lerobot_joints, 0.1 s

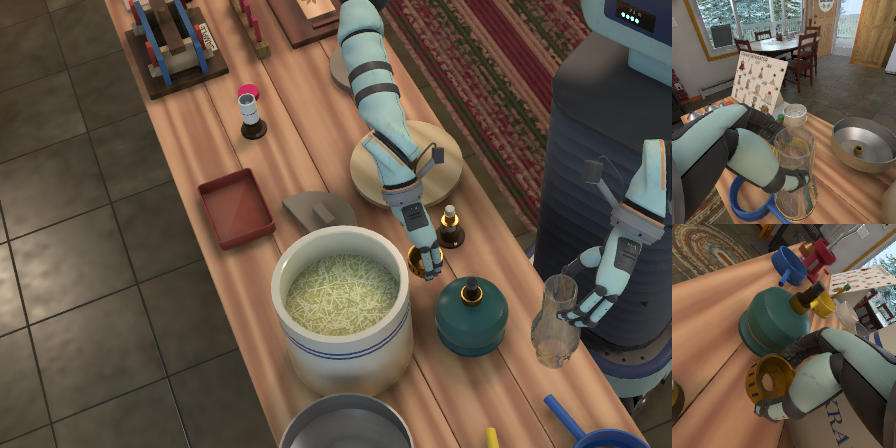R joints 66 55 -73 94 93 -44 3, 531 -120 72, -1 0 -100, 52 86 -1, 51, tips 13 7 104, 19 71 105, 4 70 105. L joints 52 24 -10 114 148 128 -143, 594 164 314, 41 -49 -77, -76 -65 1, 36, tips 13 -14 104, 18 -63 105, 4 -62 105. Torso joints 242. Base. Camera 1182 441 1367, -38 -45 -81, -66 75 -10
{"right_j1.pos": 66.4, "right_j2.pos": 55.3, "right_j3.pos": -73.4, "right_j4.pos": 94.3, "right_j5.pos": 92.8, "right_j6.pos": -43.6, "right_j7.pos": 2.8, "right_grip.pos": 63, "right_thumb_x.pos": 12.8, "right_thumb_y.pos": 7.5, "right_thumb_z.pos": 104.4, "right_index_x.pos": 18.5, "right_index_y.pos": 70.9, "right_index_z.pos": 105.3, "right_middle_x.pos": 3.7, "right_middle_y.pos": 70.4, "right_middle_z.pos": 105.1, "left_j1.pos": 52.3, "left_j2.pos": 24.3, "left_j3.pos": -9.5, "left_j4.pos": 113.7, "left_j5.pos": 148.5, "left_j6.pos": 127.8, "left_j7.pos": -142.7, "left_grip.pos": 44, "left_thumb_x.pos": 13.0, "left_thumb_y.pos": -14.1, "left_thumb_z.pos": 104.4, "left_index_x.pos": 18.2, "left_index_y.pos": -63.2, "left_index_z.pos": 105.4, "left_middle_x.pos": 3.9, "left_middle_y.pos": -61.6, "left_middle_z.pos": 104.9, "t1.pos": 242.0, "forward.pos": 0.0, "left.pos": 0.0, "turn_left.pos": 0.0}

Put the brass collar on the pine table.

{"right_j1.pos": 63.2, "right_j2.pos": 54.7, "right_j3.pos": -74.3, "right_j4.pos": 93.8, "right_j5.pos": 83.9, "right_j6.pos": -39.9, "right_j7.pos": 9.9, "right_grip.pos": 45, "right_thumb_x.pos": 14.8, "right_thumb_y.pos": 24.5, "right_thumb_z.pos": 102.4, "right_index_x.pos": 17.5, "right_index_y.pos": 58.9, "right_index_z.pos": 104.2, "right_middle_x.pos": 4.0, "right_middle_y.pos": 64.0, "right_middle_z.pos": 104.2, "left_j1.pos": 52.4, "left_j2.pos": 24.3, "left_j3.pos": -9.5, "left_j4.pos": 113.7, "left_j5.pos": 148.5, "left_j6.pos": 127.8, "left_j7.pos": -142.8, "left_grip.pos": 26, "left_thumb_x.pos": 14.0, "left_thumb_y.pos": -26.0, "left_thumb_z.pos": 102.5, "left_index_x.pos": 17.8, "left_index_y.pos": -55.6, "left_index_z.pos": 104.3, "left_middle_x.pos": 4.0, "left_middle_y.pos": -57.9, "left_middle_z.pos": 103.8, "t1.pos": 242.1, "forward.pos": -0.2, "left.pos": 0.0, "turn_left.pos": 0.0}
